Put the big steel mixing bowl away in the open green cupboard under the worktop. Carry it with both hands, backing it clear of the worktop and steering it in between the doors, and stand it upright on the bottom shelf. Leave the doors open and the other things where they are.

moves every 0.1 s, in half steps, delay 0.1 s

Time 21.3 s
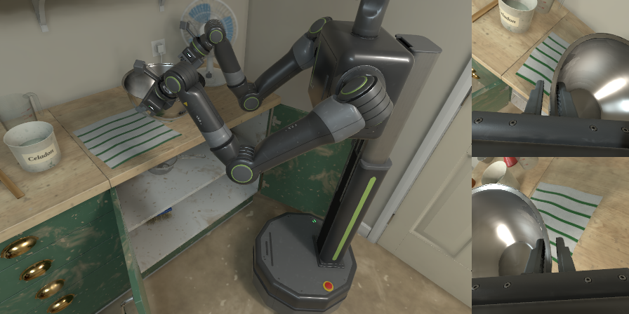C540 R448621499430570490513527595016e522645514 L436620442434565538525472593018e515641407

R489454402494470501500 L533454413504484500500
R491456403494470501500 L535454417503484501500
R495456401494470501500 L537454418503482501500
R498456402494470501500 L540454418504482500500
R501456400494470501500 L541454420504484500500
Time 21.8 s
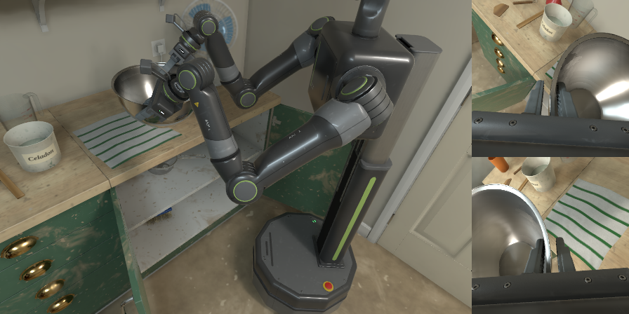C540 R444610474433570475493527596016e516634500 L444609417428565523506472596018e515636384

R506456399494470501500 L544454421503484501500
R508456400494470501500 L547454421503482501500
R511454401493470500500 L549454425503482501500
R514456401495470499500 L548454428503484501500
R515460412495474499500 L544460437504486502500
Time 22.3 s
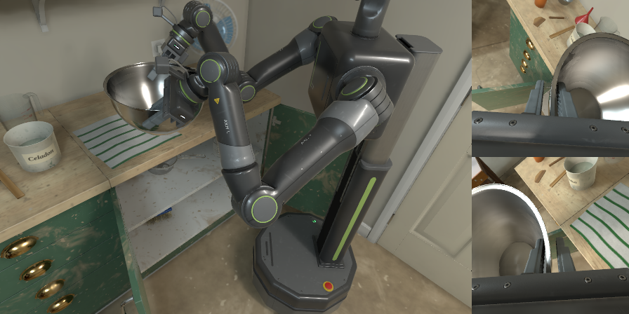C540 R444599449440570462473527592016e513621489 L456598392425565508486472595018e522623357

R517468427493476500500 L537468453504488502500
R515476447493480500500 L528474469502492503500
R513482462495484499500 L518480483503496501500
R510490478 L510488497503500501500
L503494505
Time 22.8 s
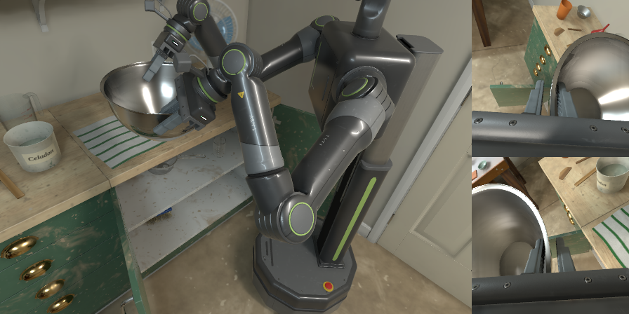C540 R446592433445570454462528588016e512611483 L465591378424565499474472592018e532610341

hold
hold
hold
R510500494 L501500509
R509506495e496510505 L499506510e501514502
R508512493e495516508 L499512510e499522503
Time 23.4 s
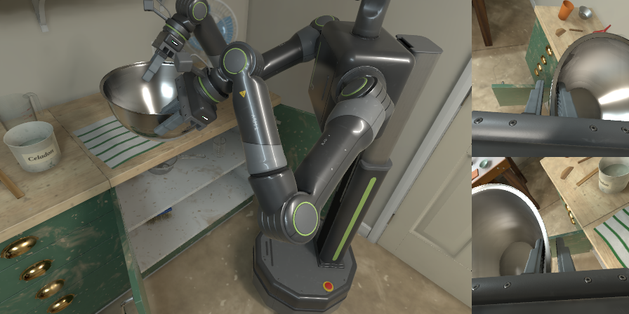C540 R446591432446570454461528588016e512611483 L465591377424565498473472592018e533610340

R508520493e495522508 L499518510e497528502
R509526495e497528506 L499524510e498532501
R509530495e497534506 L500530512e501538502
R509536495e499538505 L502536511e503542501
R510542494e500544504 L501542509e504548500
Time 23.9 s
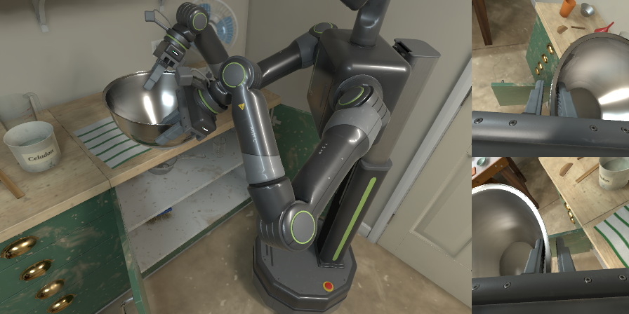C540 R445598432446570454461528588016e512618483 L465598377424565498473472592018e533616340

R509542495e499546505 L499540510e503548501
R508538493e497542506 L499538510e501546502
R509536495e497538506 L500534512e501544502
R509530495e496534505 L500530512e500540500
R509530495e496534505 L500530512e500540500
